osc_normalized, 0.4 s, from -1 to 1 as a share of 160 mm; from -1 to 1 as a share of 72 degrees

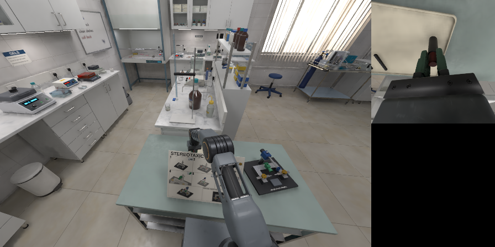R 606 192 85, 0 0 -100, -31 95 0, 17. Base. Camera 25 178 830, 77 10 -63, 13 -99 0

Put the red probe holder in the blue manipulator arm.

[-0.002, 0.001, 0.091, 0.000, 0.000, 0.000, 1.00, 0.000, 0.000, 0.000]
